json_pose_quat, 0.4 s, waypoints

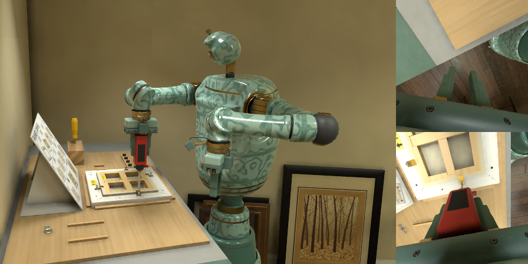R 464 55 1079, 1 0 -100, -99 17 -1, 42. L 364 398 1044, 0 0 -100, -77 -63 0, 24. Base. Camera 944 1240 1450, -50 -83 -22, -86 51 5
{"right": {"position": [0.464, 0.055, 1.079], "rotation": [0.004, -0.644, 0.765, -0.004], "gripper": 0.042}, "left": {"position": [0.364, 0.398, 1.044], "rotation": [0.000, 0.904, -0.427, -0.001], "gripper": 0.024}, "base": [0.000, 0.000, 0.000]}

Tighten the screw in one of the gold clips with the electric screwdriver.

{"right": {"position": [0.464, 0.055, 1.069], "rotation": [0.002, -0.641, 0.768, -0.003], "gripper": 0.032}, "left": {"rotation": [0.003, 0.907, -0.421, -0.003]}}
